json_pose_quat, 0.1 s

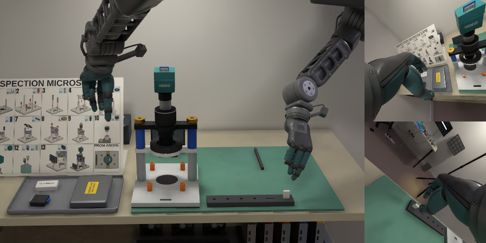R 121 42 93, 14 23 -96, -66 74 9, 11, tips 15 28 124, 15 65 125, 6 43 74, -10 40 66. L 456 393 289, -1 0 -100, -90 43 1, 65, tips 15 -6 124, 24 -87 126, 6 -87 125, -10 -40 66. Base. Camera -452 1187 701, 60 -72 -35, -77 -64 -1
{"right": {"position": [0.121, 0.042, 0.093], "rotation": [0.107, -0.348, 0.927, 0.086], "gripper": 0.011, "thumb": [0.015, 0.028, 0.124], "index": [0.015, 0.065, 0.125], "middle": [0.006, 0.043, 0.074], "ring": [-0.010, 0.040, 0.066]}, "left": {"position": [0.456, 0.393, 0.289], "rotation": [0.003, 0.536, -0.845, -0.002], "gripper": 0.065, "thumb": [0.015, -0.006, 0.124], "index": [0.024, -0.087, 0.126], "middle": [0.006, -0.087, 0.125], "ring": [-0.010, -0.040, 0.066]}, "base": [0.000, 0.000, 0.000]}

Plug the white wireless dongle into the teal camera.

{"right": {"position": [0.122, 0.044, 0.084], "rotation": [0.105, -0.350, 0.927, 0.087], "index": [0.015, 0.066, 0.125], "middle": [0.006, 0.044, 0.073]}, "left": {"position": [0.456, 0.393, 0.290], "thumb": [0.015, -0.007, 0.124]}}
